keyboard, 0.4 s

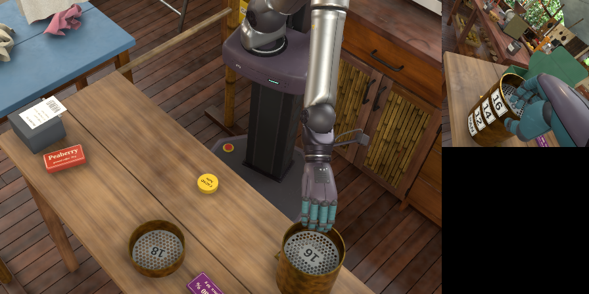R 243 1047 631, -2 95 -30, 2 -30 -95, 26, tips 15 26 124, 21 70 125, 5 65 125, -13 66 122, -28 69 109. Camera 1212, 1 78 63, 100 -1 0

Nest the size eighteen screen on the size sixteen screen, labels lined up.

> a77 r10 w18 e4 thumb 0 3 0 ring -1 3 1 little 1 3 0
